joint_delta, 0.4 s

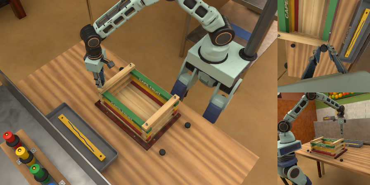R joints 42 42 16 79 -12 61 -140, 526 -301 205, 0 0 -100, 89 45 0, 28. Torso joints 402. Base. Camera 940 347 1154, -42 -40 -81, -68 73 -1

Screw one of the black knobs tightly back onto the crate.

R501501503510496488487472 B500500500
